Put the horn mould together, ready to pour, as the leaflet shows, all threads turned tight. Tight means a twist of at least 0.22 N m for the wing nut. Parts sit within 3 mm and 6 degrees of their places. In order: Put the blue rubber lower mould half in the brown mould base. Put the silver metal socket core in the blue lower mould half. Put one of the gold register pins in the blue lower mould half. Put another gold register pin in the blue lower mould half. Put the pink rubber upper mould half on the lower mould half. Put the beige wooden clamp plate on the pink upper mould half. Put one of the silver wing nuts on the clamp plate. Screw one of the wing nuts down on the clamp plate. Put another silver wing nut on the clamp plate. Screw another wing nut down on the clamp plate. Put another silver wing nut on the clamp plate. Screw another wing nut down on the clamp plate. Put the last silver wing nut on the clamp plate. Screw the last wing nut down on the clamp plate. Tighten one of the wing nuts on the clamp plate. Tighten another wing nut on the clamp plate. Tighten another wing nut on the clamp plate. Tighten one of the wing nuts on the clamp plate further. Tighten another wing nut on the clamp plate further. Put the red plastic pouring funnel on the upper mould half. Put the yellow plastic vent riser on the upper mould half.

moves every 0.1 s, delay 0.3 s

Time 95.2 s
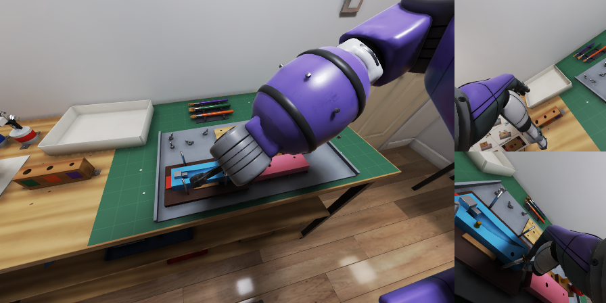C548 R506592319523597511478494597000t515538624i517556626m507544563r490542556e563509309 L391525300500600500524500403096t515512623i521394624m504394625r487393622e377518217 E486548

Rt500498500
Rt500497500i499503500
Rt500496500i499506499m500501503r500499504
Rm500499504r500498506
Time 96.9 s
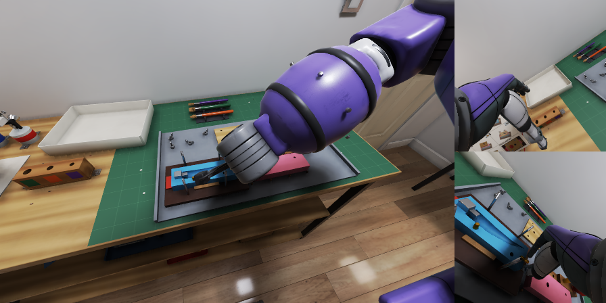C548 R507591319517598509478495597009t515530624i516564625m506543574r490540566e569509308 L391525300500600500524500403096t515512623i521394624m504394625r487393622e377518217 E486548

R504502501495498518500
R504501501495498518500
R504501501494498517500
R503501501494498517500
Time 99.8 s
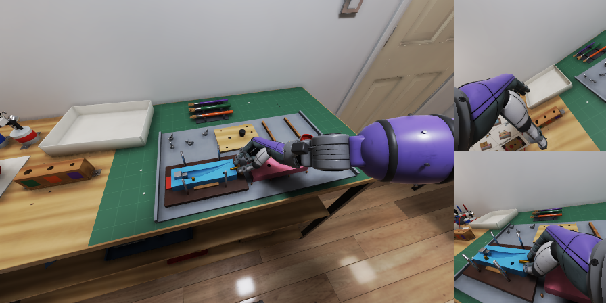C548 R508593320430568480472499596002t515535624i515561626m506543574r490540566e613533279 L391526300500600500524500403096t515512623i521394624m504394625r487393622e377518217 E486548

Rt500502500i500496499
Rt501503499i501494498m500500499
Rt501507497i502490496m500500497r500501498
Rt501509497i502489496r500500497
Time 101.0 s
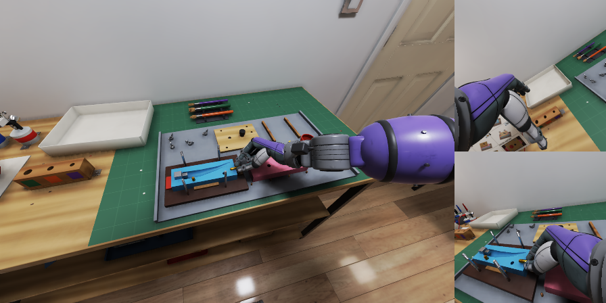C548 R508593319430568480472500596000t515538624i516556625m506544568r490540560e613533279 L391526300500600500524500403096t515512623i521394624m504394625r487393622e377518217 E486548

R500488500m500500497r500501498
R500484501
R499477501500501499500
R498473499501502494500t502510497m500501499r500501499
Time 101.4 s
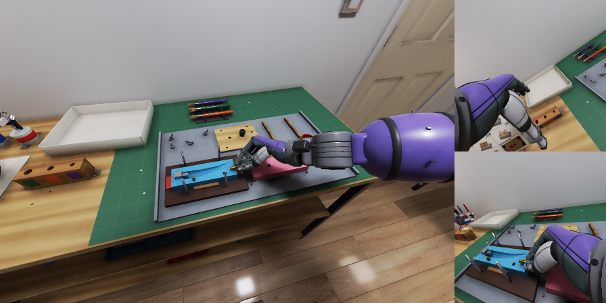C548 R508591319430568480472500596000t515538624i516556625m506544565r490541557e613533279 L391526300500600500524500403096t515512623i521394624m504394625r487393622e377518217 E486548

R494474497504507483500
R489480495506511473500
R487488496506513468500
R487494497506514466500e431459556
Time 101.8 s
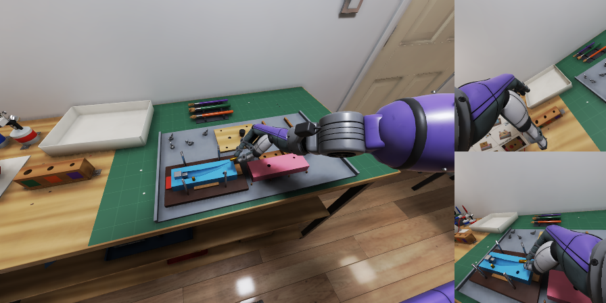C548 R508581319435574483475501597000t515538624i516556625m506544563r490543556e614528278 L391526300500600500524500403096t515512623i521394624m504394625r487393622e377518217 E486548

R487498497504514465500e415453551
R486499497502514464500
R485499497500514465500
R485500497499514465500e404474513
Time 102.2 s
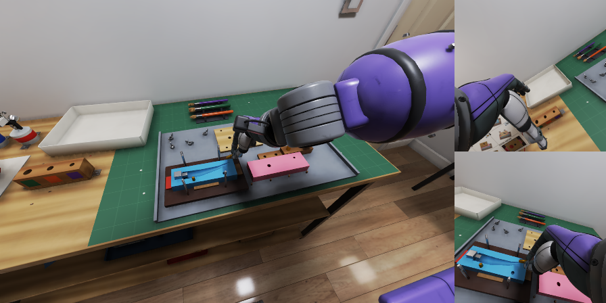C548 R504577318474597499495500600000t515538624i516556625m506545563r490543556e596515295 L391525300500600500524500403096t515512623i521394624m504394625r487393622e377518217 E486548

R486502498497514465500e408485503
R486503499495514465500
R487509499493514466500
R488515499492513469500e437533497
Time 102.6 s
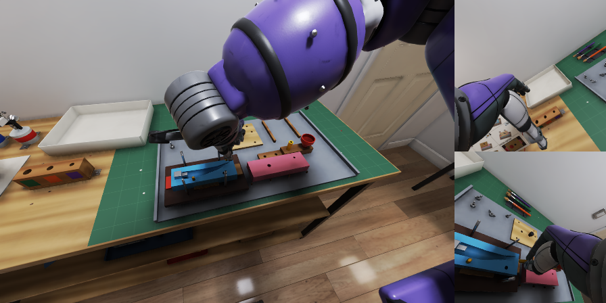C548 R501577317520598499512498599000t515539624i516556625m506545563r490543556e556500308 L391525300500600500524500403096t515512623i521394624m504394625r487393622e377518217 E486548

R492522499495508481500e465538501
R497524500498504491500e482531502
R500516501499501497500e493515501
hold
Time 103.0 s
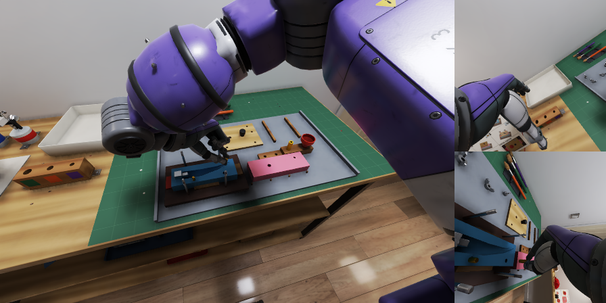C548 R497580315565573480533497594000t515539624i516556625m506545563r490543556e525506307 L391525300500600500524500403096t515512623i521394624m504394625r487393622e377518217 E486548

hold
R500500500
R500500500501500501500
R501502500501500502500
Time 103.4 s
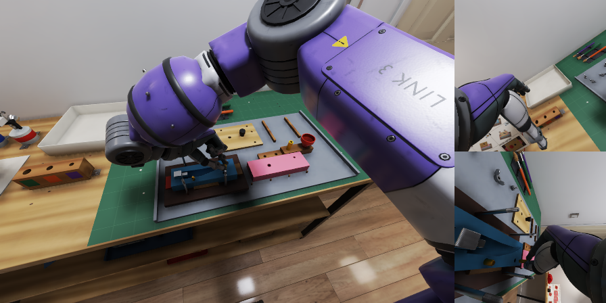C548 R497585315569569478534496594000t515539624i516556625m506545563r490543556e519514307 L391525300500600500524500403096t515512623i521394624m504394625r487393622e377518217 E486548

R502503500501500504500
R502504500501500504500e505496501
R501504500501500504500e501494499
R501503499
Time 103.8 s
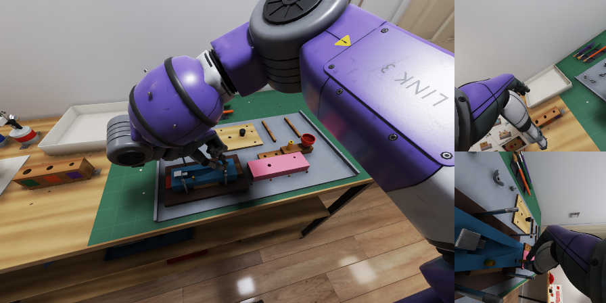C548 R497586316567571478535496594000t515539624i516556625m506545563r490543556e520514307 L391525300500600500524500403096t515512623i521394624m504394625r487393622e377518217 E486548

R500503499
R500504501
R500506501
Rt503510496i501491497
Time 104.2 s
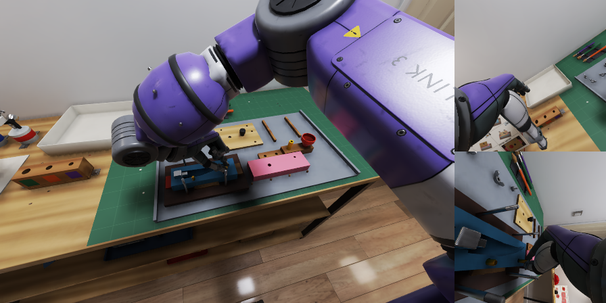C548 R497587315564574479535497594000t515539624i516556625m506545563r490543556e522512307 L391525300500600500524500403096t515512623i521394624m504394625r487393622e377518217 E486548

Rt501506498i501492498
Rt500499501i500501501m500499511r500497511
Rt500501502i500498501
R500501500t500503501
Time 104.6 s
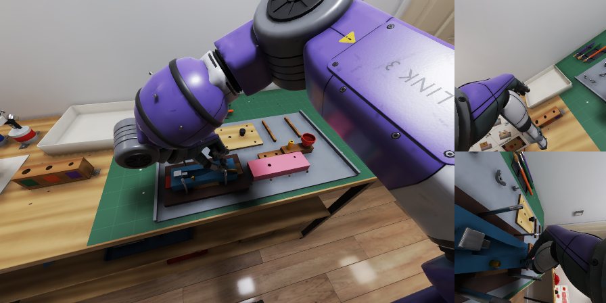C548 R497589315564574479535497594000t515542623i517553625m506545563r490543556e521513307 L391525300500600500524500403096t515512623i521394624m504394625r487393622e377518217 E486548

R500503500t501504499i501495499r500500502
R500505500t501510496i502489496m500500498r500500497
Rt501505498i501494498m500500497
Ri501494498m500500497r500500497
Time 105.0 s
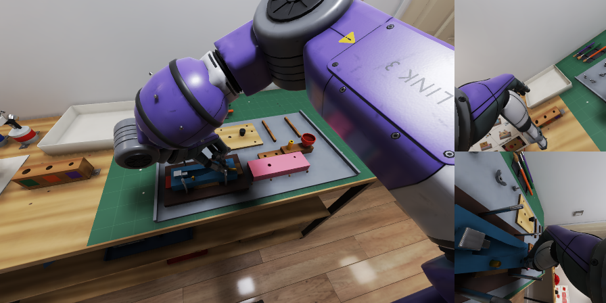C548 R497589315564574479535497594000t515541625i516553626m506544574r490540566e521514307 L391525300500600500524500403096t515512623i521394624m504394625r487393622e377518217 E486548

Rm500500497r500501498
Ri501495498m500500497r500501498
hold
R500500501503499498500t500505498
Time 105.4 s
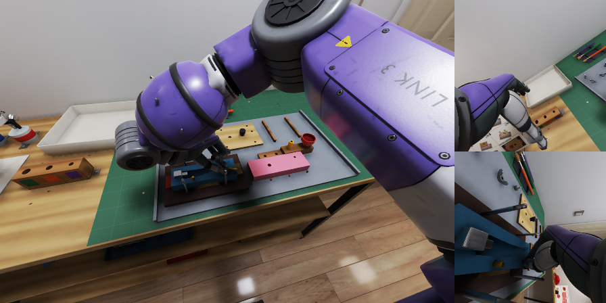C548 R497590315564574479535496594000t515541625i517552626m506544571r490540563e521514307 L391525300500600500524500403096t515512623i521394624m504394625r487393622e377518217 E486548

R499501502507496495500r500500499e493509500
R498501503510494493500t500504498
R498501503511493493500i501496499
R500501502509494494500e485499493
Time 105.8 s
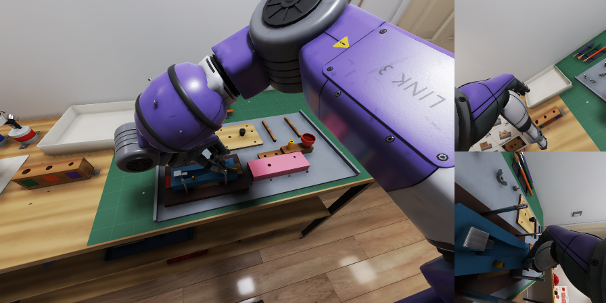C548 R497590316564574481534495594000t515541625i517552625m506544568r490541561e520514307 L391525300500600500524500403096t515512623i521394624m504394625r487393622e377518217 E486548

R503502500
R504501500
R505501500500500500500
R505500500
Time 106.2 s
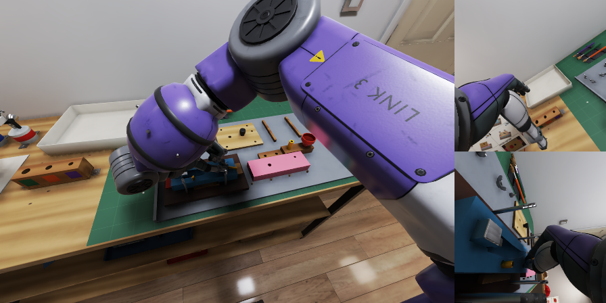C548 R497590317573569497524478595000t515541624i517552626m506544568r490541560e515517305 L391524300500600500524500403096t515512623i521394624m504394625r487393622e377518217 E486548

R504500499
R503500499
R502500500
Rt501503499
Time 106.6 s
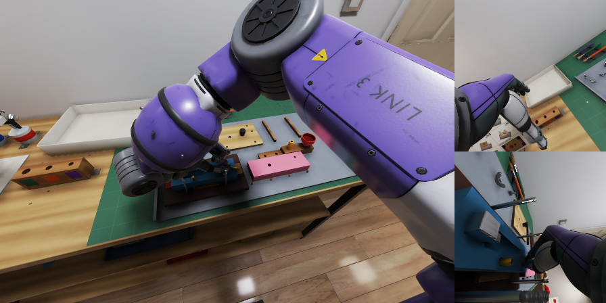C548 R499591317573568498523477595000t514541624i518552626m506544568r490541560e515516306 L391525300500600500524500403096t515512623i521394624m504394625r487393622e377518217 E486548

hold
hold
R497499500t500502499i500498499r500500501
R495496501t500496499i499504500m500500503r500500503
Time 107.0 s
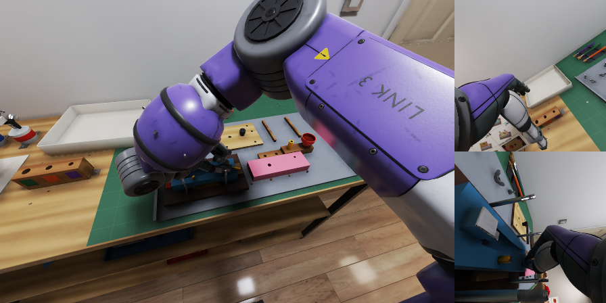C548 R500591317573568498524477595000t515540624i518552626m506544568r490541560e516516306 L391524300500600500524500403096t515512623i521394624m504394625r487393622e377518217 E486548

R497487501500500502500t500490500i499512501m500500505r500499505
R501478500500500507500t500489500i498513500m500500506r500499505
R507477501499501520500e535462503
R512483502498502533500r500500501e558459505
R515489501497502541500t500499500i499501500e579472506
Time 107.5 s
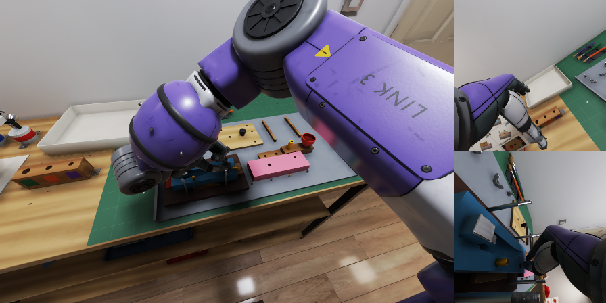C548 R499588317572569498524478595000t515537623i517555626m506544571r490541563e516515306 L391525300500600500524500403096t515512623i521394624m504394625r487393622e377518217 E486548

R515495500496502543500e594496506
R515498501496502543500t501501500
R516500502496502542500t500501500
R516501502496502542500
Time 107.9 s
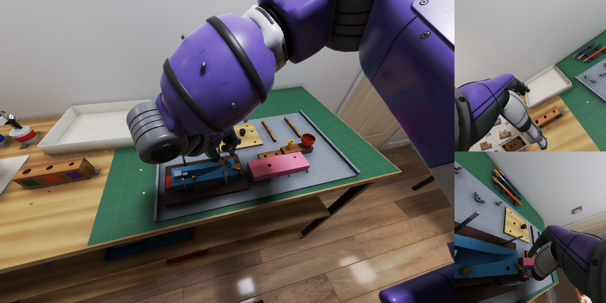C548 R502582318537593495532492594010t515529624i515565625m506544575r490540566e540501308 L391525300500600500524500403096t515512623i521394624m504394625r487393622e377518217 E486548

R516503501497502542500
R515508501496502542500e583546449
R514514502496502539500e564541446 Le500501501
R510520502498502526500
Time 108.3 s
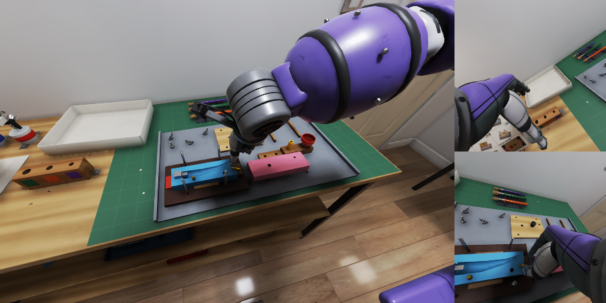C548 R505582318473596489531519593010t515529624i515565626m506544575r490540566e583510303 L391525300500600500524500403096t515512623i521394624m504394625r487393622e377518217 E486548

R505522501499501512500
R502516501
R501506501500500501500
hold
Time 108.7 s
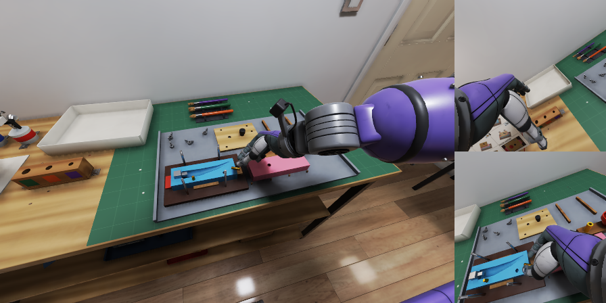C548 R508584318430570487519536591010t515530624i515565626m506544575r490540566e609527284 L391524300500600500524500403096t515512623i521394624m504394625r487393622e377518217 E486548

hold
R500504499500501500500
R500507497
R500507497500501500500
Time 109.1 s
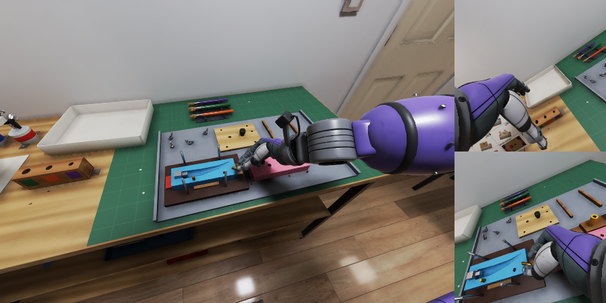C548 R509589318425565487516537591010t515530624i515565626m506544575r490540566e611529282 L391525300500600500524500403096t515512623i521394624m504394625r487393622e377518217 E486548

R500506497
R500504498500501500500
hold
hold
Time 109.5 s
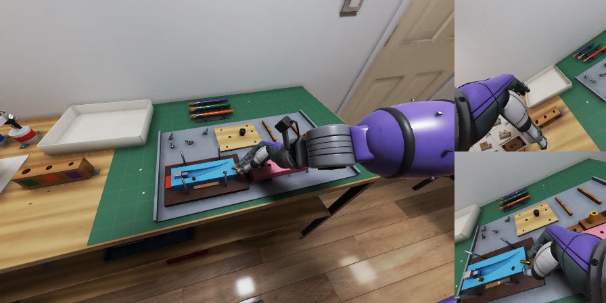C548 R509591317425565487517537591010t515530624i515565626m506544575r490540566e610530282 L391525300500600500524500403096t515512623i521394624m504394625r487393622e377518217 E486548

hold
R499500500t500503500i500496500
hold
Ri501496500
Rt500503500i501495500
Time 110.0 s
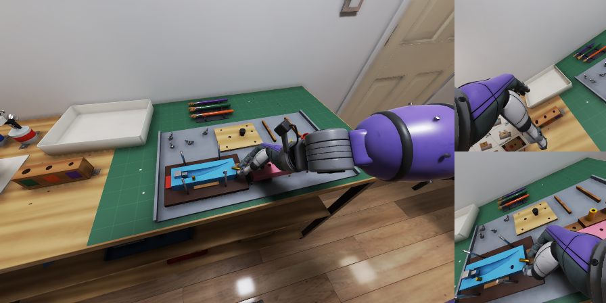C548 R509592317425565488518537591010t515530624i515565626m506544575r490540566e610531283 L391525300500600500524500403096t515512623i521394624m504394625r487393622e377518217 E486548

hold
Rt500503500i500496500
Rt500503501i500495500
Ri500495500
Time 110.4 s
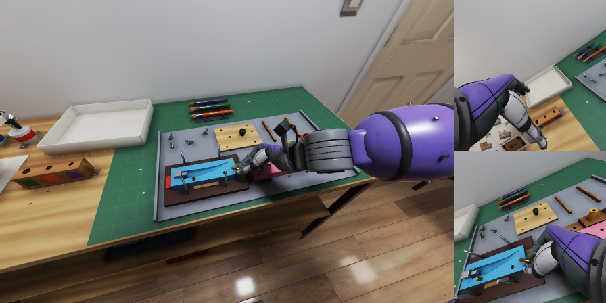C548 R509592317425565488518537591003t515533624i516559626m506544575r490540566e610531283 L391525300500600500524500403096t515512623i521394624m504394625r487393622e377518217 E486548

Ri500497500
Rt501504498i501495498m500500499r500500499
Rt501508497i501492497m500500497r500500497
hold
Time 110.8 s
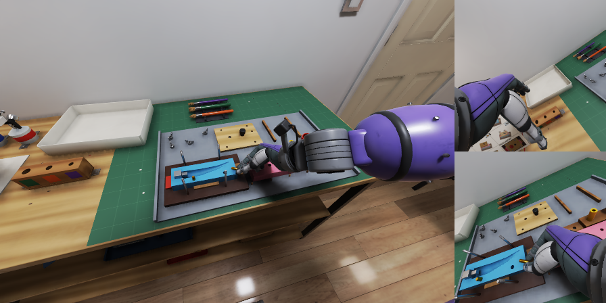C548 R509592317425565488518537591000t515535625i516555627m506544575r490540566e610531283 L391525300500600500524500403096t515512623i521394624m504394625r487393622e377518217 E486548

Rt501509497i501491497m500500497r500500497
Rt501509498m500500497r500500497
Rm500500497
Rm500500497r500500497
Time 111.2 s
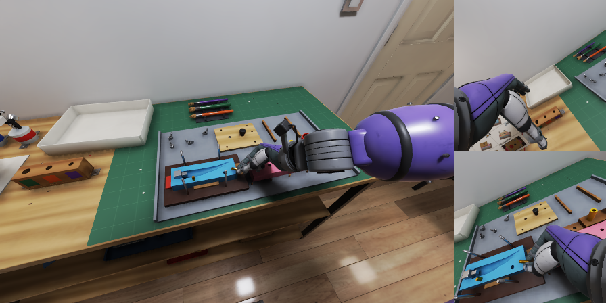C548 R509592317425565488518537591000t515536624i516554626m506544572r490540564e610531283 L391525300500600500524500403096t515512623i521394624m504394625r487393622e377518217 E486548

hold
R500498500m500500497r500501498
R500495500
R500488500500500499500
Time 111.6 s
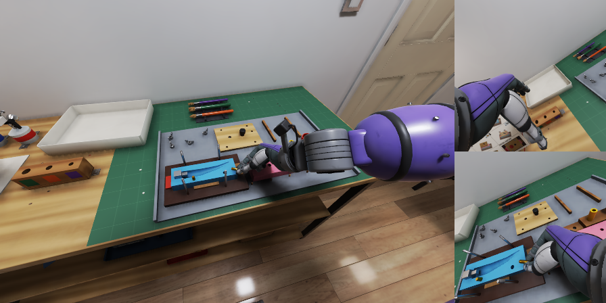C548 R509592317425565488518537591000t514536625i516554626m506544568r490540560e610531283 L391525300500600500524500403096t515512623i521394624m504394625r487393622e377518217 E486548

R499480500500500498500m500501498r500501499
R496475501499499491500
R492474500499498479500e472468530 Le500501500
R488481499499497470500e454458542
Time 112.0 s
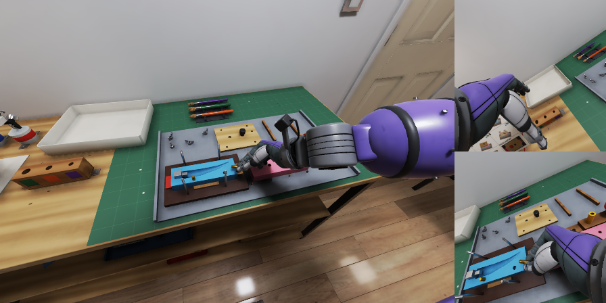C548 R509590317425565488518537591000t514536625i516554626m506544566r490541559e610530282 L391525300500600500524500403096t515512623i521394624m504394625r487393622e377518217 E486548

R487490499499497466500e438457544 Le500499499
R487496499498497465500e428461539
R486498499498497464500e421464532
R486500499498497464500
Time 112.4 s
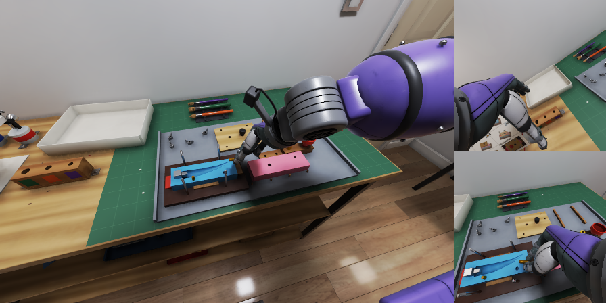C548 R507580317446583486526532591000t514536625i516554626m506545565r490542558e600518293 L391524300500600500524500403096t515512623i521394624m504394625r487393622e377518218 E486548

R486500500499497466500
R486501499499497466500
R486502498498497465500
R486503498497497465500t502509497
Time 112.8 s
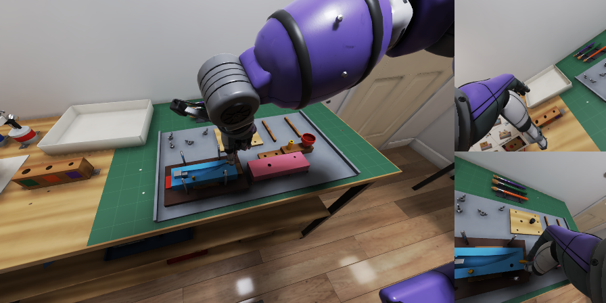C548 R503580316502598482536516592000t514536625i516554626m506545565r490542558e568503307 L391525300500600500524500403096t515512623i521394624m504394625r487393622e377518217 E486548

R487505499498497466500
R490511499499497472500e449526494
R493518499499498483500e469530498
R497517500499499492500
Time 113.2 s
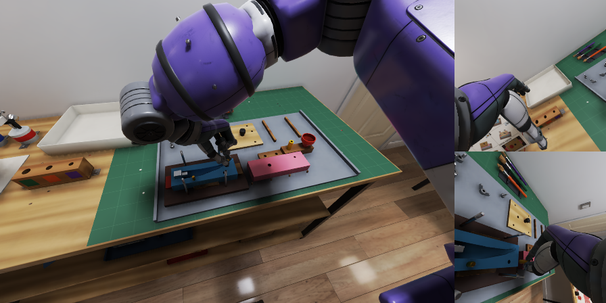C548 R499580316552583479536500593000t515536624i516554626m506545565r490542558e534503308 L391525300500600500524500403096t515512623i521394624m504394625r487393622e377518217 E486548

R500509500
hold
hold
hold
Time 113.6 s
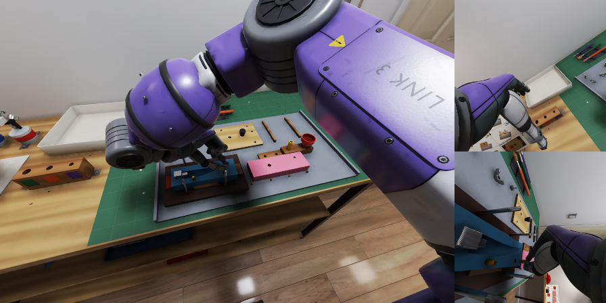C548 R497586315570568479534494594000t515536624i516554626m506545565r490542558e518514306 L391525300500600500524500403096t515512623i521394624m504394625r487393622e377518217 E486548

R499501501
R498503501
R499504500
R500503500
hold
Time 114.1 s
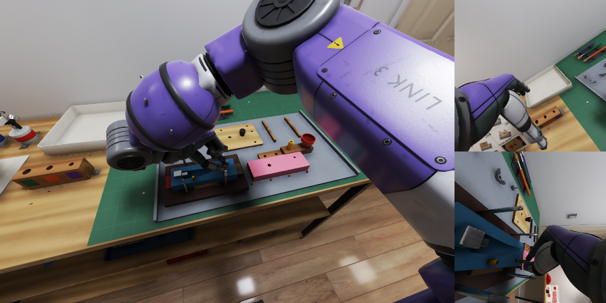C548 R497586315570569480533494594000t515536624i516554626m506545565r490542558e518515306 L391525300500600500524500403096t515512623i521394624m504394625r487393622e377518217 E486548

hold
hold
R500501500
R500502500
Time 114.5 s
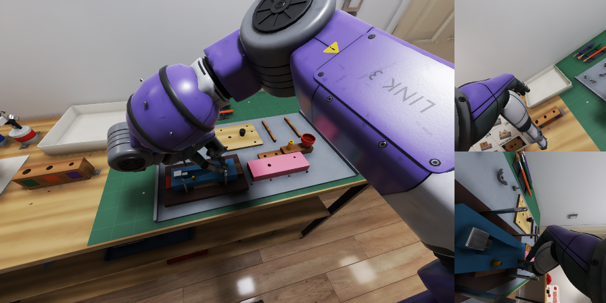C548 R497588316570569480533494594000t515536624i516554626m506545565r490542558e518515306 L391525300500600500524500403096t515512623i521394624m504394625r487393622e377518217 E486548

R500502500
R500502500t503509498i501492498
R500503500
R500504500
R500504500
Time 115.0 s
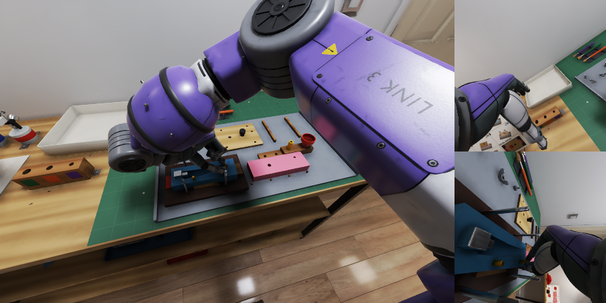C548 R497588316570569480533494594000t515536624i516554626m506545565r490542558e517516306 L391525300500600500524500403096t515512623i521394624m504394625r487393622e377518217 E486548

R500504500
Rt501506498i501493498
Rt501505498i501494498m500499502r500500501
Rr500500502
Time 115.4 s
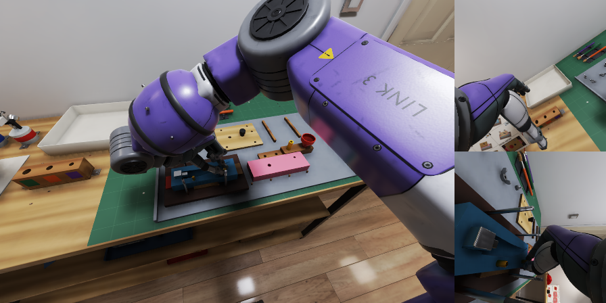C548 R497590316570569480533494594000t516537625i516555626m506545564r490542558e517517306 L391525300500600500524500403096t515512623i521394624m504394625r487393622e377518217 E486548

Rm500499503
Rt501505499i501496499m500500501
Rt500502500i500498500m500500499r500500499
Rt500499500i500501500
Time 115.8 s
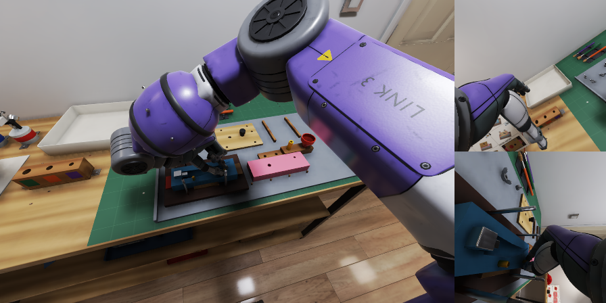C548 R497590316570569480533494594000t516536624i516555626m506544566r490542559e517517306 L391525300500600500524500403096t515512623i521394624m504394625r487393622e377518217 E486548

Rt500498500
Rt500498500i500502500
Rt500498500i499504500
Rt500496499i498511500m500500501r500500501
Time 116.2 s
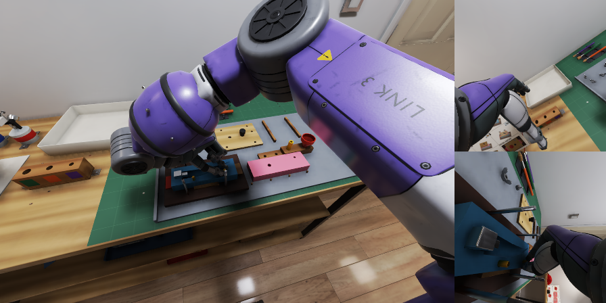C548 R497590316570569480533494594000t516534625i516554626m506544566r490542559e517517307 L391525300500600500524500403096t515512623i521394624m504394625r487393622e377518217 E486548

Rt500493499i498515498m500500505r500499504
Rt500496499i499510498m500500506r500499505
Rt499500500i500504499m500500502r500499505
R500499500i500499501m500500502r500499504
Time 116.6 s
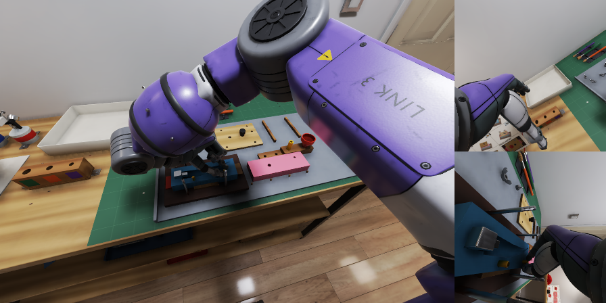C548 R497590316570569480533494594003t516532625i516556627m506544566r490542559e517517307 L391525300500600500524500403096t515512623i521394624m504394625r487393622e377518217 E486548

R500491500501500501500t500503501i500498501m500500502
R501481500502500504500t500502500i500498500m500499503
R502476500503500509500t500501500m500500502e516473500
R502476499505500514500m500500502e521466498
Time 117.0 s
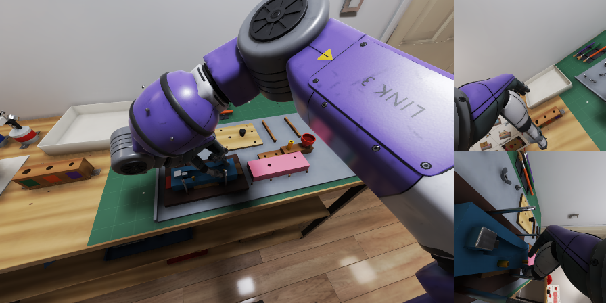C548 R497590316570569480533494594011t515529624i515565625m507544570r490540565e517517306 L391525300500600500524500403096t515512623i521394624m504394625r487393622e377518217 E486548

R502482498505500516500e524472499
R502489499505500517500
R502495500505500517500
R502499500504500516500
